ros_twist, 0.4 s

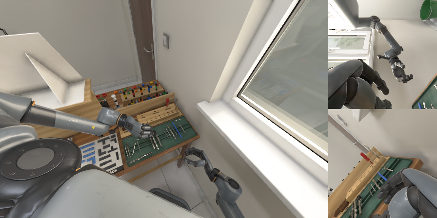R 364 -19 57, -9 98 -17, 99 6 -16, 30, tips 17 23 123, 26 70 125, 6 70 124, -15 70 121. L 379 194 167, 58 -57 -58, 54 81 -25, 2, tips 17 -33 123, 25 -59 125, 6 -44 74, -13 -40 67. Base. Head 20 48. Camera 124 28 667, 63 23 -74, 34 -94 0

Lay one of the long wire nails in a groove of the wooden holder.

right_twist: {linear: {x: 0.000, y: 0.000, z: 0.000}, angular: {x: 0.00, y: 0.00, z: 0.00}}
right_gripper: {position: 0.031}
right_thumb: {thumb_x: 0.000, thumb_y: 0.000, thumb_z: 0.000}
right_index: {index_x: 0.000, index_y: 0.000, index_z: 0.000}
right_middle: {middle_x: 0.000, middle_y: 0.000, middle_z: 0.000}
right_ring: {ring_x: 0.000, ring_y: 0.000, ring_z: 0.000}
left_twist: {linear: {x: -0.056, y: 0.013, z: -0.028}, angular: {x: 0.60, y: -0.03, z: -0.89}}
left_gripper: {position: 0.002}
left_thumb: {thumb_x: 0.000, thumb_y: 0.000, thumb_z: 0.000}
left_index: {index_x: 0.000, index_y: 0.000, index_z: 0.000}
left_middle: {middle_x: 0.000, middle_y: 0.000, middle_z: 0.000}
left_ring: {ring_x: 0.000, ring_y: 0.000, ring_z: 0.000}
cmd_vel: {linear: {x: 0.000, y: 0.000}, angular: {z: 0.000}}
head: {pan: 0.00, tilt: 0.00}
